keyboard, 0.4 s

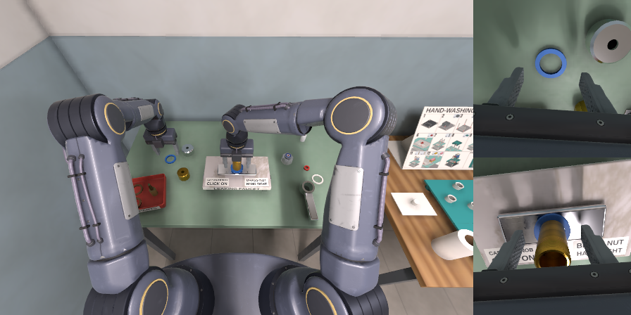R 1 600 433, 0 100 0, 100 0 -2, 72. L -293 639 526, 0 100 0, 100 0 0, 72. Base. Head 0 52. Camera 693, 0 79 61, 100 0 0

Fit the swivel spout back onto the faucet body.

R> d2 r55 s1
